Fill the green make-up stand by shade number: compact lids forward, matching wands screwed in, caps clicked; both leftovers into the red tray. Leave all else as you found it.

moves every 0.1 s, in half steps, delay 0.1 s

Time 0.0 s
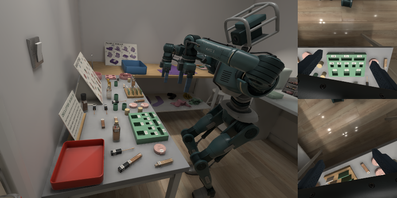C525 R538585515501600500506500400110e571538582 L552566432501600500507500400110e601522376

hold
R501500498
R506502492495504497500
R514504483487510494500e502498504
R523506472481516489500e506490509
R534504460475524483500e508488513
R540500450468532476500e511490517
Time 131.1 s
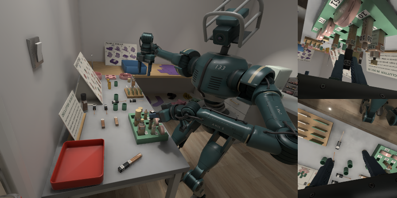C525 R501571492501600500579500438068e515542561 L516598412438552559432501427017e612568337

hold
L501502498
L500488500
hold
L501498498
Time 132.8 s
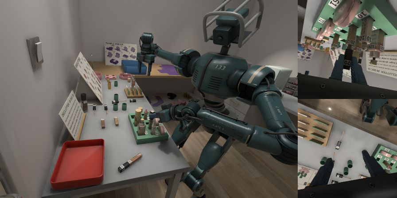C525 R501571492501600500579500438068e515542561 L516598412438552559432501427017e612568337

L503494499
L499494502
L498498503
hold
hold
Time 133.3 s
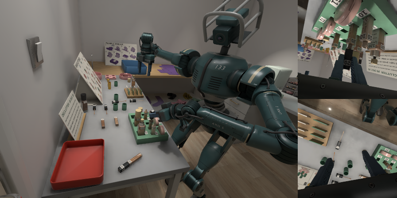C525 R501571492501600500579500438068e515542561 L516597412438553559432501427017e612567337

hold
L498504499
L498508499
L500510500
L502510501
L501512498
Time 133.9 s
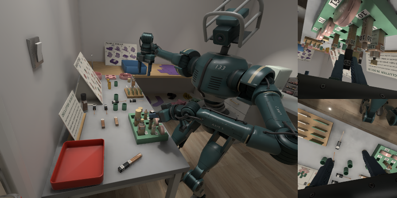C525 R501571492501600500579500438068e515542561 L516598412438552559432501427017e612568337

hold
hold
hold
L500502500
L503494499e494486498
hold
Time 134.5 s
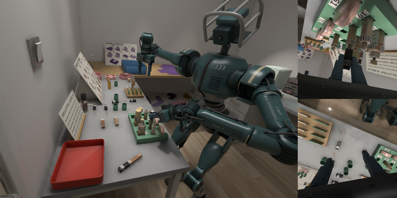C525 R500571492501600500579500438068e515542561 L516597412438553559432501427017e612567337

L501498498
hold
L501502498
hold
hold
hold
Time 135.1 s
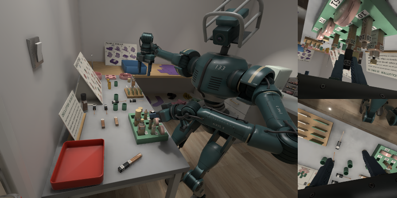C525 R501571492501600500579500438068e515542561 L516597411438553559432501427017e612567337

L500502500
L500506500
L500508500
L500508500
L500510500
L500512500
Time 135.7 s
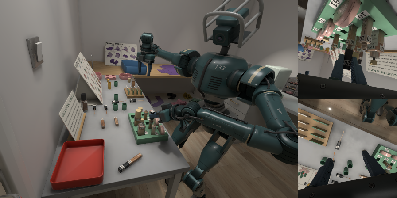C525 R501571492501600500579500438068e515542561 L516598412438552559432501427017e612567337

hold
hold
L501502498
L501494498
L499494502
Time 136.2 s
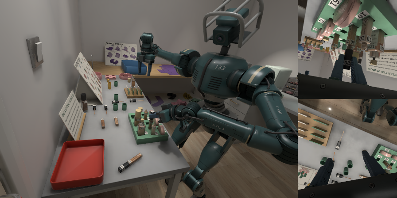C525 R501571492501600500579500438068e515542561 L516598411438552559432501427017e612567337

L498498503
hold
hold
hold
L500502500
hold
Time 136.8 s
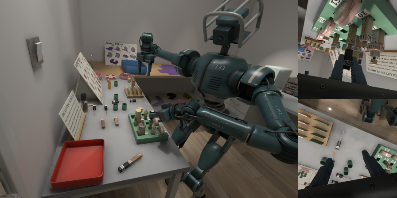C525 R501571492501600500579500438068e515542561 L516598412438553559432501427017e612567337

L500504500
L499506502
L500508500
L500512500
hold
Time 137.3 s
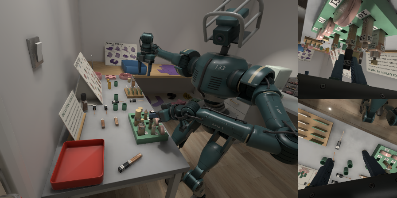C525 R501571492501600500579500438068e515542561 L516599412438553559432501427017e612568337

hold
hold
L501502498
L500506500500500500511
L500506500
hold
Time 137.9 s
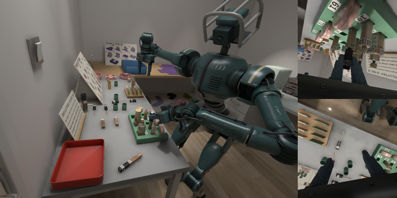C525 R501571492501600500579500438068e515542561 L516600412439553559431501427028e612568337

hold
L500500500498498499500
L500500500497490493500
L499502502496480485500
L497504501491466477500
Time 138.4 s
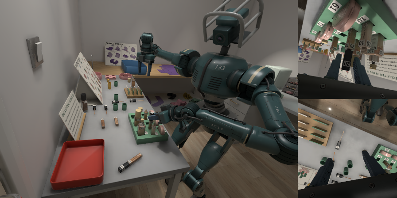C525 R501571492501600500579500438068e515542561 L516601412437557553437503422028e610567337

L494504498488452471500
L495502497486444467500
L497502498487444465500
L498502499490444465500
L501504498491442463500
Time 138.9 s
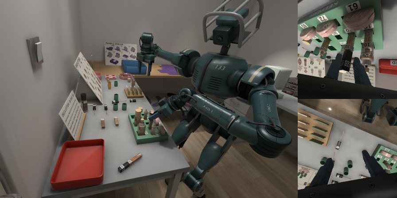C525 R501571492501600500579500438068e515542561 L515601411440578519477506403028e593566344

L502502497495440461500e424474545
L502502497503440459500
L504502498511438459500
L504500498516436458500
L503498499516436458500
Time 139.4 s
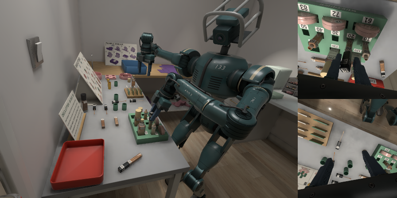C525 R501571492501600500579500438068e515542561 L515602411471596495535506406028e576562356

L503500502517440461500e468494534
L502500504513452470500e479486520
L502498501509466479485e485478512
L500498500504482491500
hold
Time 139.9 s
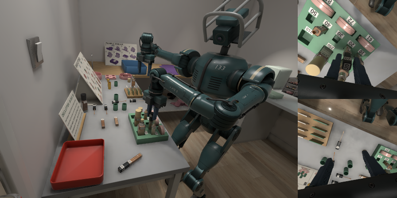C525 R501571492501600500579500438068e515542561 L516601411501600500573499432017e571559362

hold
L500500500500506500500
L500500500500526500495
L500500500500550500500
L500500500500578500500
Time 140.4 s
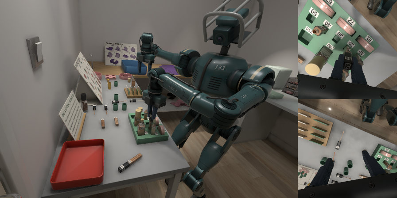C525 R500571492501600500579500438068e515542561 L516601411501600500564500423017e571558362

L501500498500596500500
L501500498500604500500e499486497
L501500498498608499500
L501500498498608499500
L499500497498608499500
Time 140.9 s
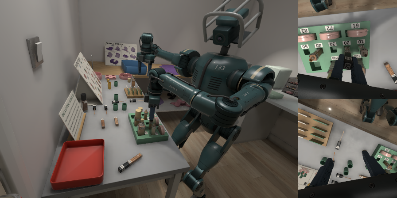C525 R501571492501600500579500438068e515542561 L516601411500600500468500405017e571556361

L499500497498608499500
L501500498497608501500
L500500500499608502500e502490497
L498502499499606502500
L498502499500606500500
